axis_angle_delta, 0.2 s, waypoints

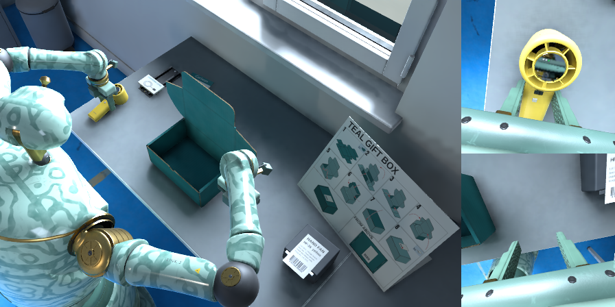R 466 -319 182, -1 -1 -100, 1 -100 1, 60. L 491 391 25, -1 -1 -100, 7 -100 1, 43. Base. Camera 58 -707 1261, 40 41 -82, 71 -70 0

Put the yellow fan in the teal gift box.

right position: 0.0 0.0 0.0
left position: 0.0 -0.1 -0.2; rotation: -0.41 0.91 -0.02 0.1; gripper: 3.3
base: 0.0 0.0 0.0
